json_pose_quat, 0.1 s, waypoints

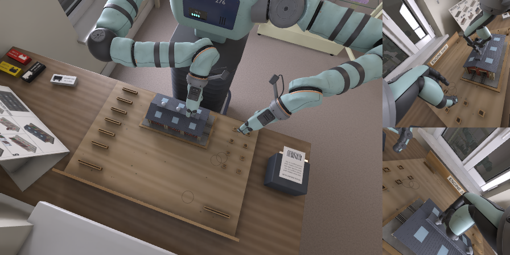R 429 59 130, 1 0 -100, 100 0 1, 0, tips 18 37 68, 15 38 104, 5 36 62. L 428 233 159, -12 -23 -97, -87 50 -1, 18, tips 13 -18 104, 13 -61 106, 5 -37 62. Base. Camera 747 132 758, -39 -9 -92, -33 94 4
{"right": {"position": [0.429, 0.059, 0.130], "rotation": [0.003, 0.708, 0.706, 0.004], "gripper": 0.000, "thumb": [0.018, 0.037, 0.068], "index": [0.015, 0.038, 0.104], "middle": [0.005, 0.036, 0.062]}, "left": {"position": [0.428, 0.233, 0.159], "rotation": [0.112, 0.496, -0.858, 0.070], "gripper": 0.018, "thumb": [0.013, -0.018, 0.104], "index": [0.013, -0.061, 0.106], "middle": [0.005, -0.037, 0.062]}, "base": [0.000, 0.000, 0.000]}

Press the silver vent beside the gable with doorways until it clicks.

{"right": {"position": [0.427, 0.059, 0.121], "rotation": [0.000, 0.710, 0.705, 0.001], "thumb": [0.018, 0.037, 0.067], "index": [0.014, 0.041, 0.105], "middle": [0.006, 0.036, 0.062]}, "left": {"position": [0.430, 0.233, 0.158], "rotation": [0.108, 0.500, -0.857, 0.065], "gripper": 0.019, "index": [0.012, -0.061, 0.106]}, "base": [0.001, 0.000, 0.000]}
